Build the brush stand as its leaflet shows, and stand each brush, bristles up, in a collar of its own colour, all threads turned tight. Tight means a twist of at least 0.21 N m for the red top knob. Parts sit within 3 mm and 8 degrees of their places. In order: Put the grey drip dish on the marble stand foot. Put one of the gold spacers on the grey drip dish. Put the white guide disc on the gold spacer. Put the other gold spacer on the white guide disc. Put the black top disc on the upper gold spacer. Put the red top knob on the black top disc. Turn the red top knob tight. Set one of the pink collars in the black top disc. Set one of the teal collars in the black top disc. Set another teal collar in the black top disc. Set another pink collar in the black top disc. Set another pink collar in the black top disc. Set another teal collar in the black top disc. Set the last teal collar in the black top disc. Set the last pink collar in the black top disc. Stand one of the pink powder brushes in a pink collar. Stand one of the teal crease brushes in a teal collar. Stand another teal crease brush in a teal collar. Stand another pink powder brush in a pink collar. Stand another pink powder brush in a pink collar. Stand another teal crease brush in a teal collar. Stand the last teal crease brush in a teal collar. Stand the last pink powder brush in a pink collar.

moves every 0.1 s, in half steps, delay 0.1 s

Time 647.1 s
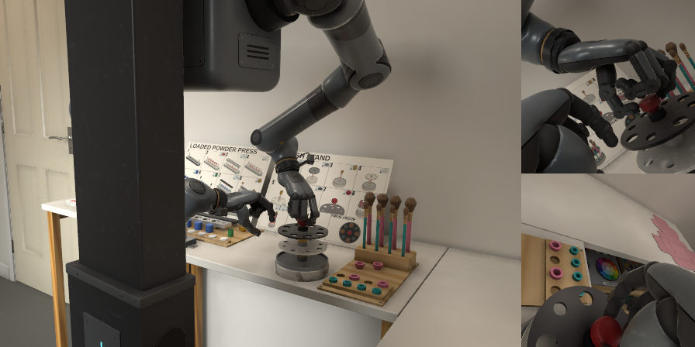C509 R528576526502600500536499407015t517524607i526567609m506544574r487540566e554478489 L503579527551581529440558445021t517479623i526428624m506456575r487460567e394507529

R499500504500588500500t501501499i500496498m500500497r500500497
R499498506500604500500t501501500m500500497r500500497
R501500506500604500500t501502500i500496499m500500497e540510466
R501500506500604500500t500503499i500495498m500500497r500500497
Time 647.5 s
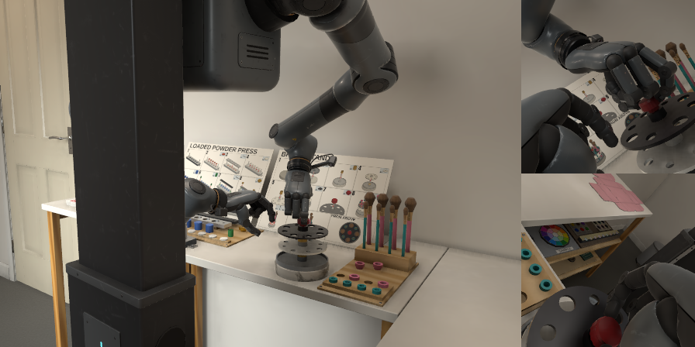C509 R527576527502600500473500404013t517525607i526567608m506544570r487541562e558481485 L503579527551581529440558445021t517479623i526428624m506456575r487460567e394507529

R501498506500606500500m500500497r500500497
R503500505500606500500m500500497e560500439
R505500505500604500500t500504499i499493498m500500497r500501497
R505500503502604500500m500500497
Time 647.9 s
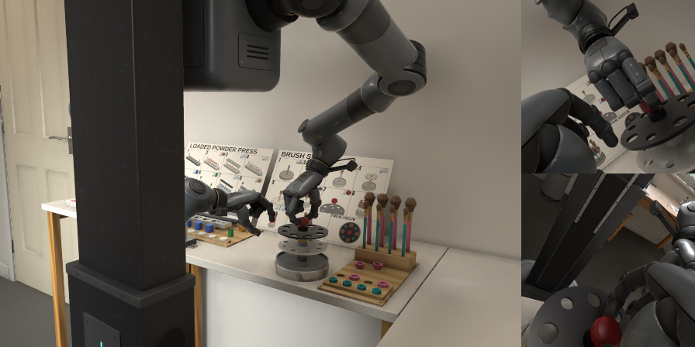C509 R527576527502600499417501444012t517526607i526566608m506544567r487541559e569482474 L502579527551581529440558445021t517479623i526428624m506456575r487460567e394507529

R506500501502602500500t501504499m500501498e555486426
R506502501502596500500m500501498r500501499
R508502502500588500500
R506502501500578500500
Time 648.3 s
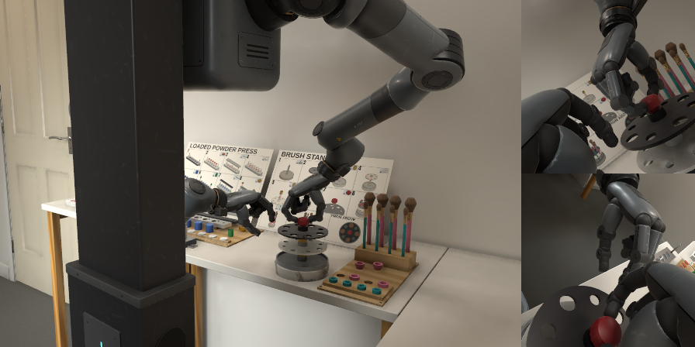C509 R528576528501600499403502525012t517526607i526566609m506545564r487542557e580479459 L502579527551581529440558445021t517479623i526428624m506456575r487460567e394506529

R504502499502568500500e516510444
R502502498502562500500e502554416
R502502498502564500500
R502502498502572498500
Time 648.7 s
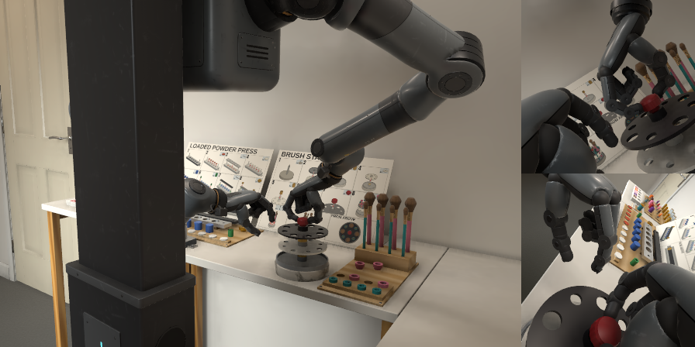C509 R528576528500600499428501570012t517526607i526566609m506545563r486542556e583482446 L503579527551581529440558445021t517479623i526428624m506456575r487460567e394507529

R502502498500580498500
R501502496500590498500
R501502496500600498500e373612413
R501502496501606496500
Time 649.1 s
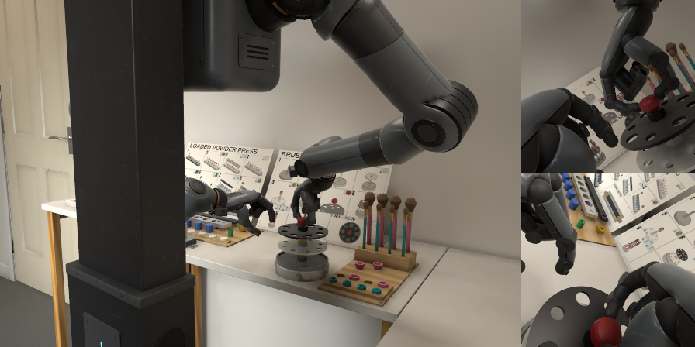C509 R528576528499600500484500599012t517526607i526566609m506545563r486542556e570503425 L503579527551581529440558445021t517479623i526428624m506456575r487460567e394507529

R501502494501606496500
R501502496501580496500t501502499i500497499
R500502498499540496500t500499500i500500499
R500502498498516498500i500501500
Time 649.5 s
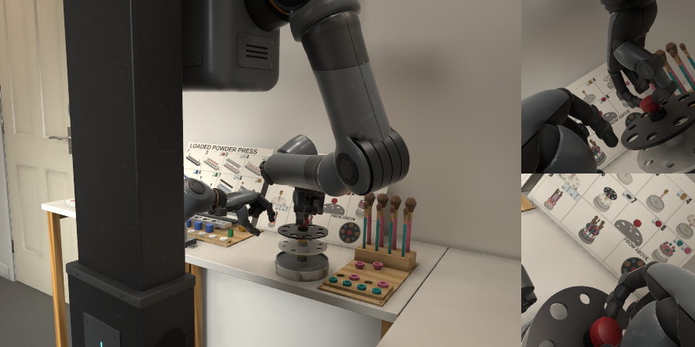C509 R528575528499600501547499588013t516526607i526566609m506545563r486542556e543520417 L502579527551581529440558445021t517479623i526428624m506456575r487460567e394507529

Rt500498500i500502500
Rt500497500i500502500
Rt500495501i500504500
Rt500496500
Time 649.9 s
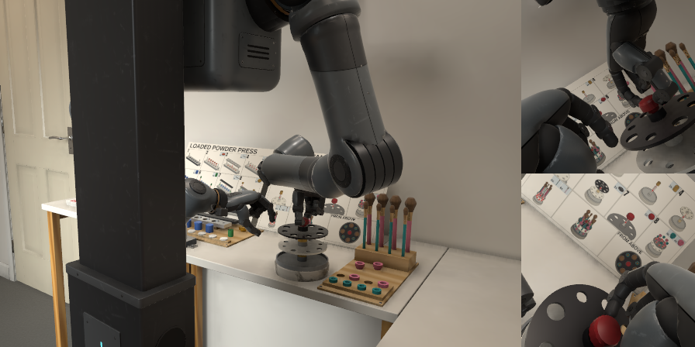C509 R528576527500600501551500586016t516524607i526568609m506545563r486542556e540521418 L503579527551581529440558445021t517479623i526428624m506456575r487460567e394507529

Rt500498500i500503500m500499503r500499502
R500500502500486500500t501500500m500499507r500499505
R502500502500446500500m500498507r500498506
R503500503500410500500m500500506r500498506e616448504
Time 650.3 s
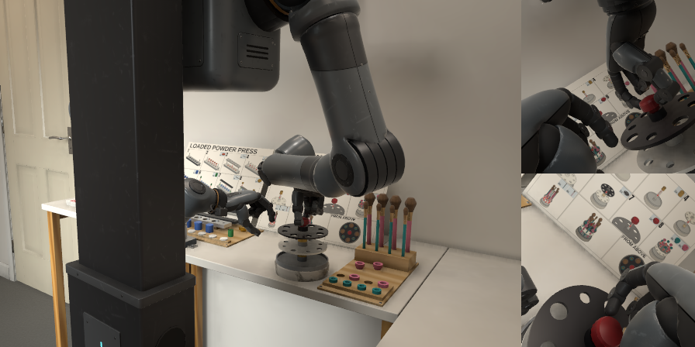C509 R528576528500600501547499588021t516520608i526572609m506544566r487541558e541521418 L502579527551581529440558445021t517479623i526428624m506456575r487460567e394507529

R501498504502394502500m500501505r500499505
R501498506500394502500m500501504r500500504
R499498506500400502500
R497498503500408502500
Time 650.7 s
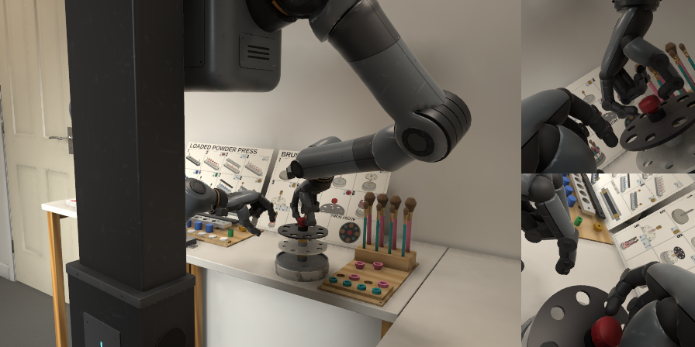C509 R528576528501600500467500594021t517521608i526572609m506544574r487540566e566507423 L503579527551581530440558445021t517479623i526428624m506456575r487460567e394507529

R500498502499420504500
R502498502500426502500
R502498500498430500500
R500498500498428500500
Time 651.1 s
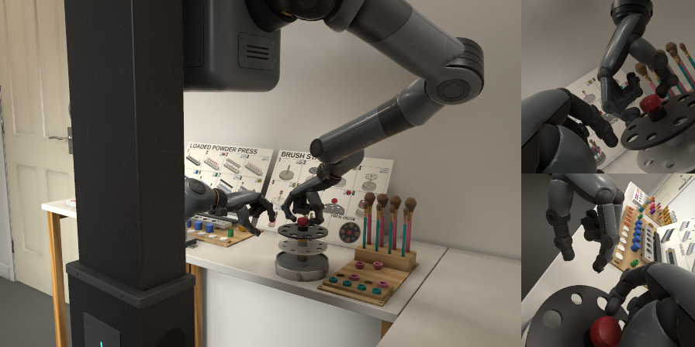C509 R528577528501600500423501564021t517521608i526572609m506544575r487540566e582485444 L502579527551581529440558445021t517479623i526428624m506456575r487460567e394507529

R496498501498422502500
R492496500497416503500
R492496500500406502500
R492498498500396502500
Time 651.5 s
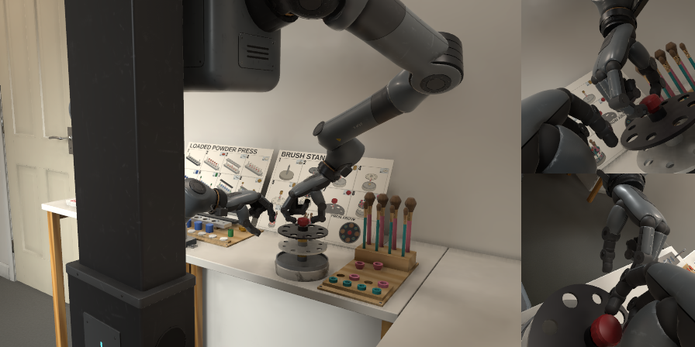C509 R528577528502600500401502512021t517521608i526572609m506544575r487540566e580480458 L503579527551581529440558445021t517479623i526428624m506456575r487460567e394507529

R494498499498392502500e440506581
R494498499498392500500
R495500497498392500500
R497500495498394500500e438494560
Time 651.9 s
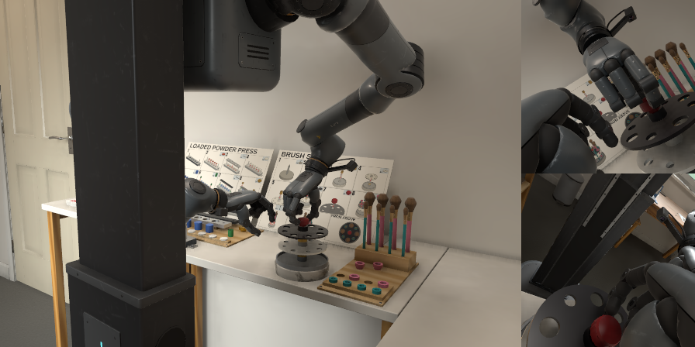C509 R527576528501600500429501430021t517521608i526572609m506544575r487540566e568483474 L503579527551581529440558445021t517479623i526428624m506456575r487460567e394507529

R497498495500394498500
R499498494500392498500t500504500i500497500e456486542
R499500494500392500500t500505500i499495500
R501500496500404500500
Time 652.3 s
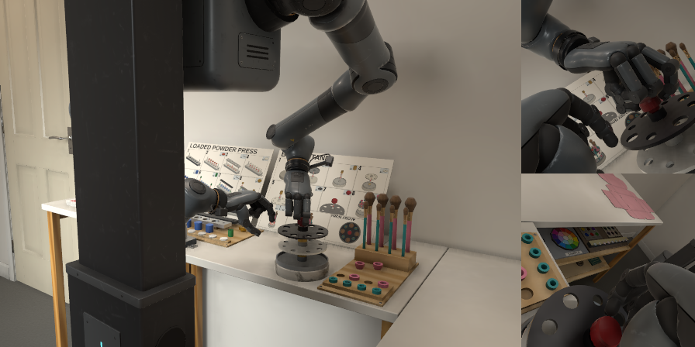C509 R527576527501600500501500400018t517522608i526570609m506544575r487540566e557481485 L503579527551581529440558445021t517479623i526428624m506456575r487460567e394507529

R500500498498444498500i499495500
R500500500498482498500t500498500i500499500
R500500500t501504498i500494497m500500499r500500499
Rt501511496i499488494m500500497r500500497
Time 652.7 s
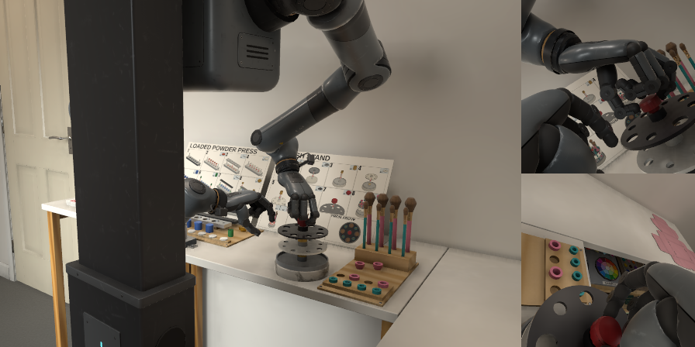C509 R528576526502600499536499407015t517524608i526567609m506544575r487540566e554479488 L502579527551581529440558445021t517479623i526428624m506456575r487460567e394507529

R500500500500508500500t501510497i499490495
R499498504500544500500t501504499i500495498m500500497r500500497e505502495
R497498503500578500500t501504498i499494497m500500497r500500497
R497498503500592500500t502505498i500493497m500500497r500500497
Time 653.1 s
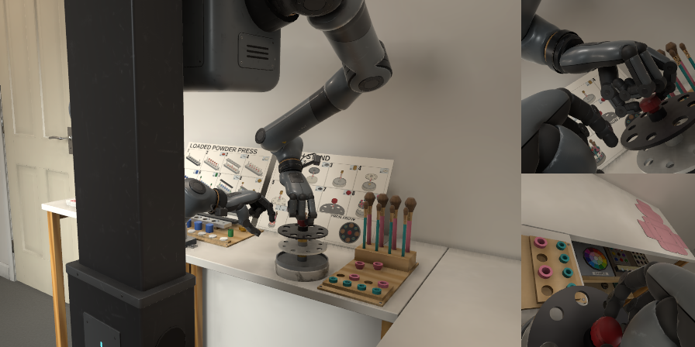C509 R527576527501600500514499401013t517526607i526566609m506544571r487540563e555480488 L502579527551581529440558445021t517479623i526428624m506456575r487460567e394507529

R499500504500594500500t501507498i499491496m500500497r500500497e530510474
R501498504500596500500t501507497i499490495m500500497r500500497
R501498504500594500500t501509497i499489495m500500497
R501498504500594500500t502511496i499487494m500500497r500501498e552504450
